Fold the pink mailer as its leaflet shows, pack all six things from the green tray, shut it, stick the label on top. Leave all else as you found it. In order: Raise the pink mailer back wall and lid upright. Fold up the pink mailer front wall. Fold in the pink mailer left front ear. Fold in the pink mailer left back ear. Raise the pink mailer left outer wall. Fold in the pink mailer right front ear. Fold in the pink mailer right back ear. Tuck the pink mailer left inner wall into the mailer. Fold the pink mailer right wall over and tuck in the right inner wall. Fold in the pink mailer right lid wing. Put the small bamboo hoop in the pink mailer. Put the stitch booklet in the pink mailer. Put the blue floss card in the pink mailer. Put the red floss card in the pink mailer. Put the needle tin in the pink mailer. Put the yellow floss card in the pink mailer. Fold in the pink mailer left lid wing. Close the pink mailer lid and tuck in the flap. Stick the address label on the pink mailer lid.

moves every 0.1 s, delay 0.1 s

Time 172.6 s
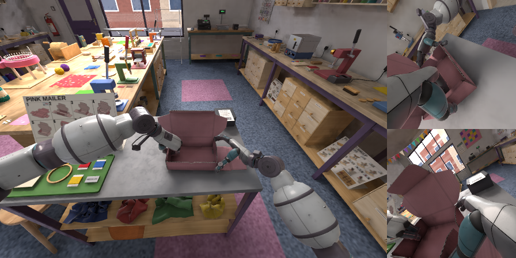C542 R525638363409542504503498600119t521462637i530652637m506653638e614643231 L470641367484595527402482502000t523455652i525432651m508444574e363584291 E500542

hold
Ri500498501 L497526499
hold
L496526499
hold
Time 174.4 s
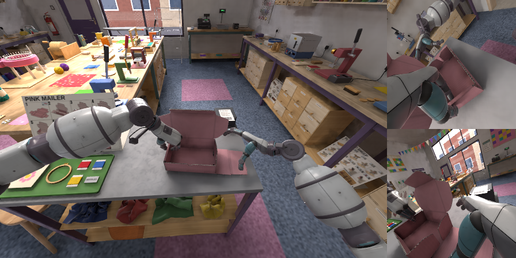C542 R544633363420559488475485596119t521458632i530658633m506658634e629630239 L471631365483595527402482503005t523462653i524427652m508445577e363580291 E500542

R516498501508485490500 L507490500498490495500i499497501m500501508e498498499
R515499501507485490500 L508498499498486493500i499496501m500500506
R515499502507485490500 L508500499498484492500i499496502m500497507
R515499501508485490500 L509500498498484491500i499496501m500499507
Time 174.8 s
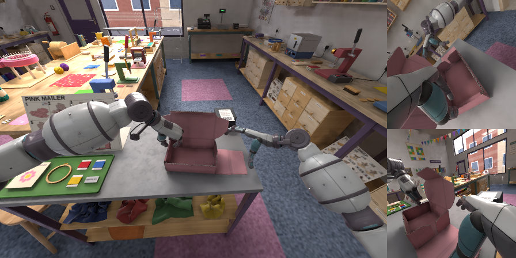C542 R551633363433571480453480586119t521458632i530658633m506658634e633624247 L473626365486596523401488491009t522464653i524424653m508447584e363579291 E500542

R515499501508485489500 L508500498498484491500m500500506
R515499501508485489500 L508500498498484491500i500499500m500501504
R515499501508485490500 L508500499498484492500t499500501m500500502
R515499500508485490500 L508500498498484492500
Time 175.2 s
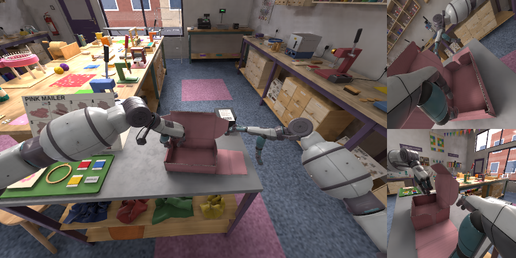C542 R558633364449583476432479571119t521458632i530658633m506658634e635619254 L477625364493598517405499469011t522464653i523420654m508446591e362583288 E500542

R515499500508486490500 L508499499498484491500m500500501
R514499500508485490500 L508500498498484491500
R514499500507485490500 L508500498498484492500e500509494
R511499500506488492500 L506500499499487494500
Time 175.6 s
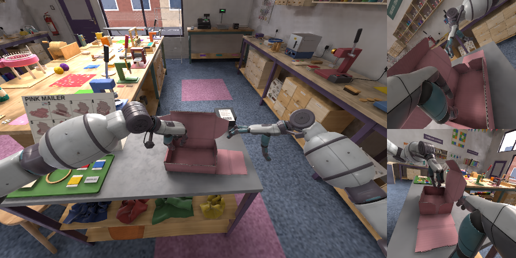C542 R565633364467592478417482552119t521458632i530658633m506658634e637614260 L481625364502599513415508447011t521464654i523419655m509446593e361587285 E500542

R506500500 L503500500
L501501499500499499500
hold
L500501500
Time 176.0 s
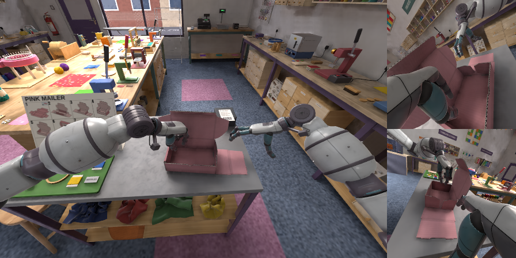C542 R569632364475595480410486542119t521458632i530658633m506658634e638611263 L483625363506599513423512438011t521464654i523419655m509446593e362589284 E500542

R503500500501497497500 L502506502t500495499i500503500
R509500500505491493500 L507515506t500494499i500504500
R513499500507487491500 L509522507t500495500i500504500
R515499500508485490500 L508525504t500497500i500504500
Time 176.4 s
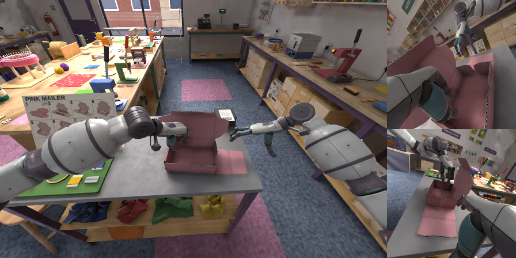C542 R571632364481596481408489537119t521458632i530658633m506658634e638610264 L484627364506599512422512438006t521461653i523422655m509446593e363590285 E500542

R515499499508485490500 L504525501t500497500i500504500
R515499499508485490500 L503525499t500496500i501505500
R514499498508485490500 L502523500t500496500i501505500
R515500499508485490500 L502520500t500496500i501505500
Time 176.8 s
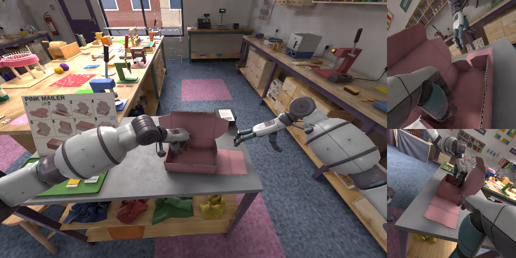C542 R578632364498600491401499516119t521458632i530658633m506658634e640605267 L486637365506599512422512438000t521457653i524427655m509446593e366595284 E500542

R512500499506489492500 L501514500t500496500i500505500
R506500499503494496500 Lt500496500i500505500
L500501500t500496500
R500500500 Lt500498499i501503499
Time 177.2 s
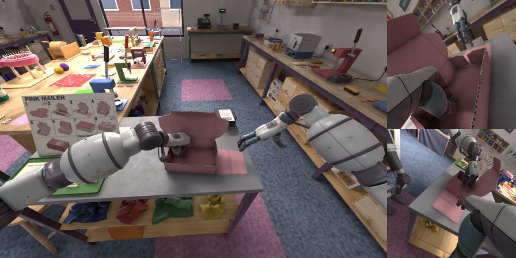C542 R583632364509600500400509500119t521458632i530658633m506658634e642602267 L487643365506599512422512438000t522452653i525433655m509446593e366598283 E500542

Lt501487496i502514495m500500498
L500502500t503476490i505525489m500501496
L500505500t504468485i506533484
L500507500m500500496
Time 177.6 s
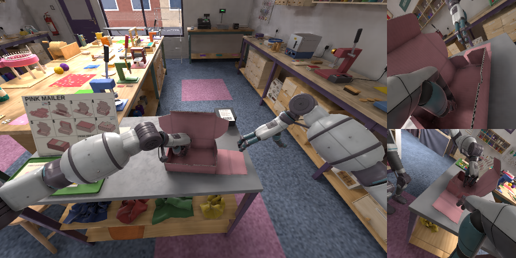C542 R583632364509600500400509500119t521458632i530658633m506658634e642602268 L487644365506599512422512438000t521449653i525436655m509446590e367598283 E500542

L500510500m500500496
L500512500m500500496
L500515501t505470486m500500496
L500518501m500500496
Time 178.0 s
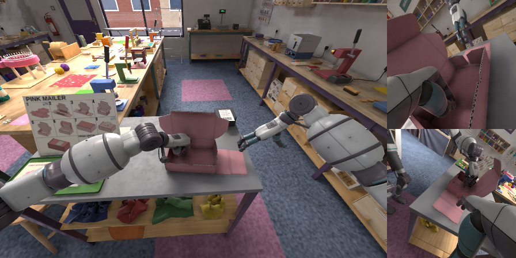C542 R583632364509600500400509500119t521458632i530658633m506658634e642602268 L487644366506599513422513438000t520448652i526436655m509447585e367599284 E500542

L500520501i506532483m500500496
L500521501m500499497
L500521502m500499498
Lm500498498
hold
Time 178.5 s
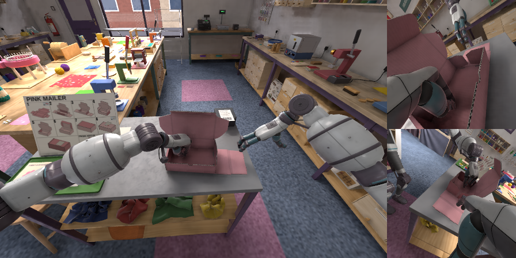C542 R583632364509600500400509500119t521458632i530658633m506658634e642602269 L487644366506599513422513438000t519447652i525435655m509445580e367599284 E500542

hold
Rt506503503
Rt540528513i502506497m500506500
Rt573567506i504512493m500517499
Rt575604482i506513492m500521497
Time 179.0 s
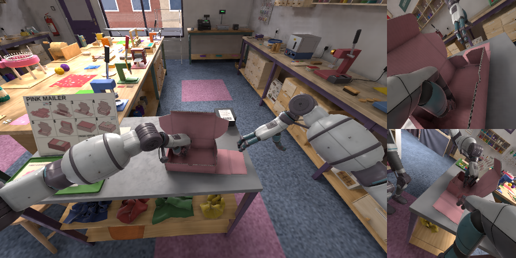C542 R583632364509600500400509500119t548474642i532662631m506663634e642602269 L487644366506599513422512438000t519447652i525435655m509444579e367599284 E500542

Rt534621456i505512491m500522492
Rt485604451i503507493m500513494
Rt466562471i501504496
Rt475524491i501500500m500499502
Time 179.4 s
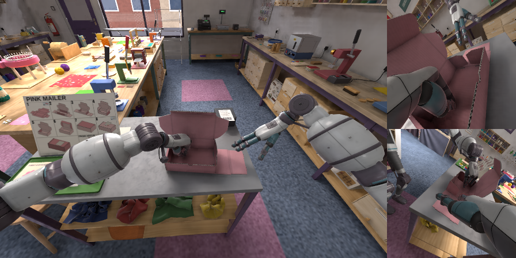C542 R583632364509600500400509500049t596613595i537676620m506689626e642602269 L487644366506599513422512438000t519447652i525435655m509444579e367599284 E500542

Rt488500509i501490511m500475518
Rt488487518i503481518m501407525
Rt479479522i502468524m501370480
Rt472478515i502476516m501398436
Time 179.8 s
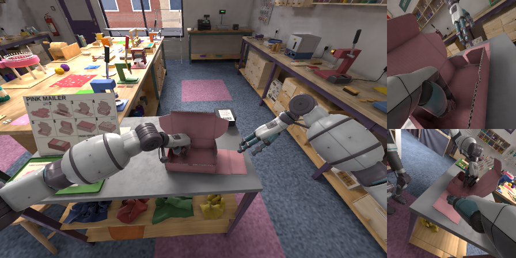C542 R583632364509600500400509500006t572616606i540662634m507622655e642602269 L487644366506599513422512438000t519447652i525435655m509444579e367599284 E500542

Rt478485507i501485509
Rt488495500i500490505
Rt495496501m500499491
Rt499497502m500501493
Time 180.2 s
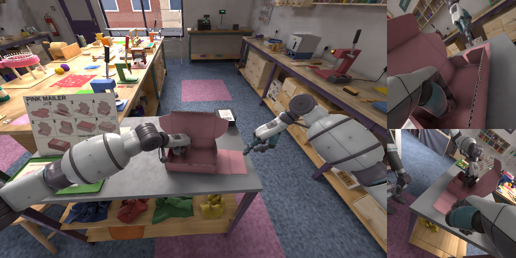C542 R583632364509600500400509500000t545599616i541639649m507549587e642602269 L487644366506599513422512438000t519447652i525435655m509444579e367599284 E500542

R503506499500501500500t500497501 L500522502
R508515492500503500500i500499500 L500523502
R513522486499504500500t500499499 L500524502
R515524484499504500500
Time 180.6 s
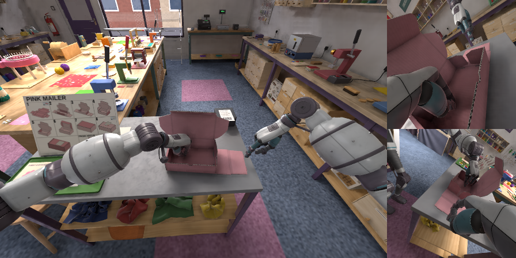C542 R585635361509600500400509502000t545596617i540636650m507550581e644602266 L487644366506599513422513438000t519447651i525435655m509444579e367599284 E500542

R512518489500503500500
R505510496
R501504502
hold
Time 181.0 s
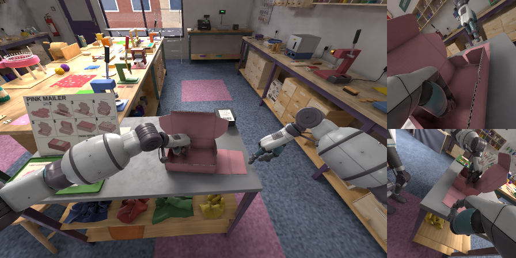C542 R588640357509600500401509506000t545595617i540636650m507550581e648602258 L487644366506599513422513438000t519447651i525435655m509444579e367599284 E500542

hold
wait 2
R501503505
R501504507
R501504506
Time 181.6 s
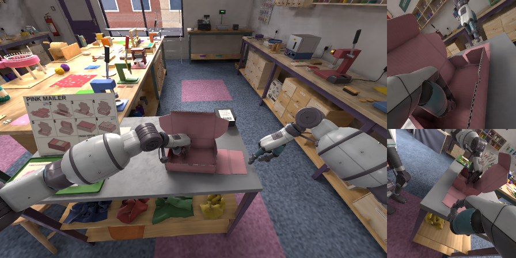C542 R588640357509600500401509506000t545595617i540636650m507550581e648603258 L487644366506599513422512438000t519447651i525435655m509444579e367599284 E500542

hold
hold
R501503503
R500509504
R499514504
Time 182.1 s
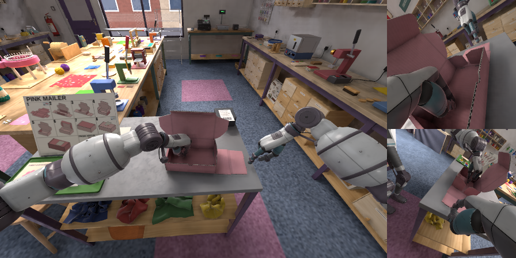C542 R589641357509600500401509506000t545595617i540636650m507550581e647603258 L487644366506599513422512438000t519447651i525435655m509444579e367599284 E500542

R499515504
R500511504
hold
hold
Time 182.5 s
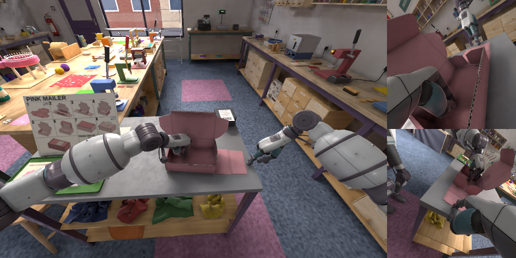C542 R588645358509600500401509506000t545595617i540636650m507550581e646604258 L487644366506599513422512438000t519447651i525435655m509444579e367599284 E500542

R497504503499500499500
R494503503499500497500
R491502504499500496500
R490501504500500495500
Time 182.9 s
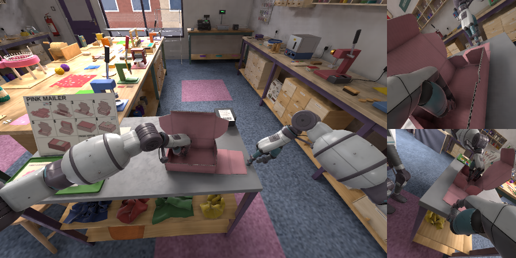C542 R587645358510599499401510506000t545595617i540636650m507550581e646604259 L487644366506599513422512438000t519447651i525435655m509444579e367599284 E500542

R491502504
R493504504
R496505504499500499500i500504499
hold
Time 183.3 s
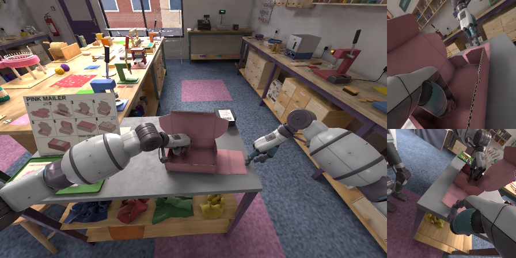C542 R584644358514599500401514506000t545595617i540631651m507550581e645605261 L487644366506599513422512438000t519447651i525435655m509444579e367599284 E500542

Ri500507497 L500524503
Ri499507497
R498505503i499509497
R497505503
R496505504i500510496
R495502504i500511496
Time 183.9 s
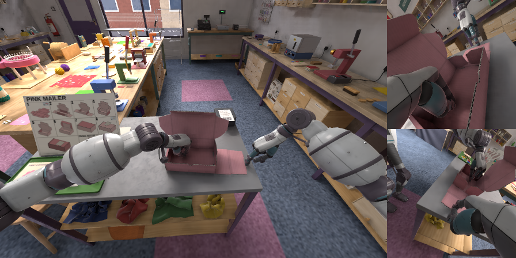C542 R584644358514599499401514505000t545595617i539631652m507550581e645605261 L487644366505599513422512438000t519447651i525435655m509444579e367599284 E500542

R496498504i500512495
R496493504500501500500i500514495
R495491504500501502500
R493491504500501503500i501516494
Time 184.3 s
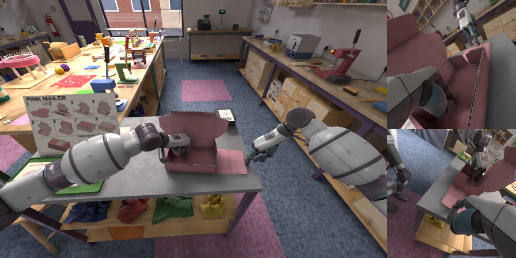C542 R584642358514599499401514505000t545595617i539630652m507550581e645604262 L487644366505599513422512438000t519447651i525435655m509444579e367599284 E500542

R492493504500500505500
R492494505500500505500i501517493
R493497504500501505500
Ri501518492
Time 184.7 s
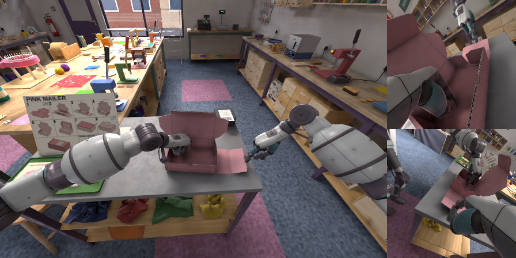C542 R582638358509600500401509505000t545595617i539629652m507550581e645604262 L487644366505599513422512438000t519447651i525435655m509444579e367599284 E500542

R495503504i501519492
Ri501521491
Ri501521491
Ri501522490
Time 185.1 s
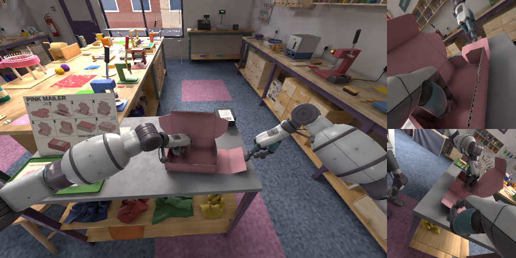C542 R582637358506600500400506505000t545595617i540630651m507550581e645604261 L487644366505599513422512438000t519447651i525435655m509444579e367599284 E500542

Ri501523489
Ri501523489
hold
Ri501522490
